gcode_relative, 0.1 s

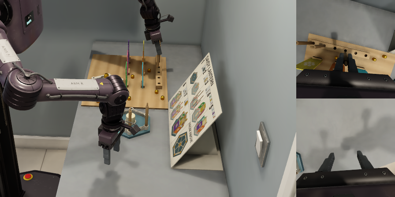R 481 -230 96, -1 0 -100, -19 -98 0, 64. L 530 469 143, 25 8 -97, 32 -95 0, 11. Base. Camera 768 -1345 1123, -13 82 -57, 98 18 4

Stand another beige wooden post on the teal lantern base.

T1 G91 G1 X0.2 Y-0.3 Z-0.2
T2 G91 G1 X0.9 Y-23.0 Z-0.4 A0.5 B0.1 C-2.2 S0.0
